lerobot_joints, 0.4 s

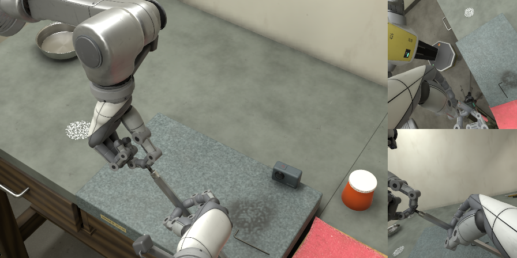R joints 65 54 -21 99 107 -63 39, 663 -119 286, -26 76 -59, 86 46 21, 0, tips 18 41 123, 19 62 124, 7 49 67, -11 46 60. L joints 131 34 -100 56 -39 93 13, 613 -74 356, 51 -48 -72, 65 -34 68, 0, tips 19 -44 122, 19 -60 123, 7 -47 73, -11 -44 65. Torso joints 632. Camera 565 -689 1092, 14 67 -73, 98 -18 2
{"right_j1.pos": 64.9, "right_j2.pos": 54.4, "right_j3.pos": -20.8, "right_j4.pos": 98.7, "right_j5.pos": 107.0, "right_j6.pos": -63.4, "right_j7.pos": 39.3, "right_grip.pos": 0, "right_thumb_x.pos": 18.0, "right_thumb_y.pos": 40.8, "right_thumb_z.pos": 122.9, "right_index_x.pos": 19.3, "right_index_y.pos": 62.3, "right_index_z.pos": 124.3, "right_middle_x.pos": 7.2, "right_middle_y.pos": 48.5, "right_middle_z.pos": 67.4, "right_ring_x.pos": -10.7, "right_ring_y.pos": 46.3, "right_ring_z.pos": 60.5, "left_j1.pos": 130.6, "left_j2.pos": 34.1, "left_j3.pos": -99.6, "left_j4.pos": 56.1, "left_j5.pos": -39.1, "left_j6.pos": 92.9, "left_j7.pos": 12.6, "left_grip.pos": 0, "left_thumb_x.pos": 18.6, "left_thumb_y.pos": -44.1, "left_thumb_z.pos": 122.2, "left_index_x.pos": 19.2, "left_index_y.pos": -59.7, "left_index_z.pos": 123.4, "left_middle_x.pos": 7.3, "left_middle_y.pos": -46.8, "left_middle_z.pos": 72.8, "left_ring_x.pos": -11.2, "left_ring_y.pos": -44.4, "left_ring_z.pos": 65.3, "t1.pos": 632.1}

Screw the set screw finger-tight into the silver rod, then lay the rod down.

{"right_j1.pos": 65.0, "right_j2.pos": 54.4, "right_j3.pos": -20.9, "right_j4.pos": 98.8, "right_j5.pos": 106.9, "right_j6.pos": -63.4, "right_j7.pos": 39.5, "right_grip.pos": 0, "right_thumb_x.pos": 20.5, "right_thumb_y.pos": 70.8, "right_thumb_z.pos": 104.8, "right_index_x.pos": 24.2, "right_index_y.pos": 36.0, "right_index_z.pos": 107.1, "right_middle_x.pos": 7.2, "right_middle_y.pos": 48.5, "right_middle_z.pos": 67.3, "right_ring_x.pos": -10.8, "right_ring_y.pos": 46.3, "right_ring_z.pos": 60.4, "left_j1.pos": 137.7, "left_j2.pos": 33.7, "left_j3.pos": -102.4, "left_j4.pos": 65.5, "left_j5.pos": -57.6, "left_j6.pos": 89.3, "left_j7.pos": -13.0, "left_grip.pos": 0, "left_thumb_x.pos": 19.3, "left_thumb_y.pos": -49.2, "left_thumb_z.pos": 120.2, "left_index_x.pos": 19.2, "left_index_y.pos": -56.4, "left_index_z.pos": 122.2, "left_middle_x.pos": 7.2, "left_middle_y.pos": -46.8, "left_middle_z.pos": 73.3, "left_ring_x.pos": -11.2, "left_ring_y.pos": -44.0, "left_ring_z.pos": 65.6, "t1.pos": 632.3}
